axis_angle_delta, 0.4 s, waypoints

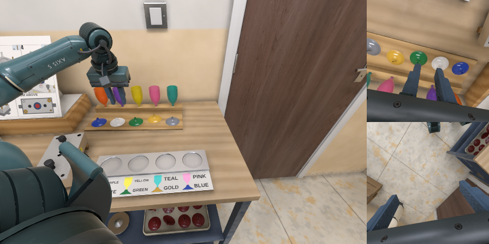R 378 -247 333, 0 0 -100, 0 100 0, 110. L 376 517 164, 13 13 -98, -62 78 2, 26. Base. Head 35 38. Camera 100 49 451, 65 45 -61, 57 -82 0

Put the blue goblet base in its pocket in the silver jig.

right position: 0.0 0.0 0.0
left position: -3.6 13.7 -7.7; rotation: 0.13 -0.26 0.96 12.7
